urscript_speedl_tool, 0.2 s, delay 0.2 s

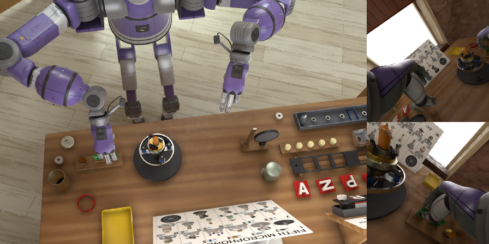R -223 1073 431, 1 100 -7, 15 -7 -99, 13, tips 15 34 124, 24 62 126, 7 62 125, -10 40 66. L 162 904 549, -4 98 -21, 19 21 96, 46, tips 15 -16 124, 24 -77 125, 6 -77 125, -10 -40 66. Base. Camera 1147, 2 89 46, 100 -3 0

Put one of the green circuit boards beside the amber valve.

speedl(in_tool([0.000, 0.000, 0.000, 0.00, 0.00, 0.00]), a=5) # right
rq_move(240) # right
set_thumb([0.000, 0.019, 0.000]) # right
set_index([0.003, -0.026, -0.003]) # right
set_middle([-0.004, -0.027, 0.000]) # right
set_ring([0.000, 0.000, 0.000]) # right
speedl(in_tool([0.000, 0.000, 0.000, 0.00, 0.00, 0.00]), a=5) # left
rq_move(131) # left
set_thumb([0.000, 0.000, 0.000]) # left
set_index([0.000, 0.000, 0.000]) # left
set_middle([0.000, 0.000, 0.000]) # left
set_ring([0.000, 0.000, 0.000]) # left
set_base([0.000, 0.000, 0.00])
